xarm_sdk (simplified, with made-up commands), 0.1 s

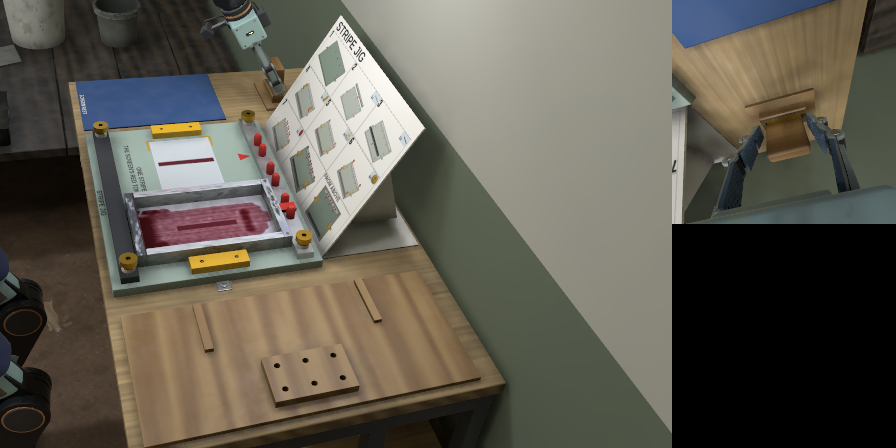R 713 329 53, 47 0 -88, -1 100 0, 76. Base. Camera 251 -1200 943, 31 71 -63, 94 -31 12
arm.set_servo_cartesian([713.5, 328.7, 53.4, -179.9, 27.8, -179.3])
arm.set_gripper_position(466)
base.move(0.0, 0.0, 0.0)

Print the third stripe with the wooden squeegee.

arm.set_gripper_position(219)
base.move(0.0, -0.2, 0.0)
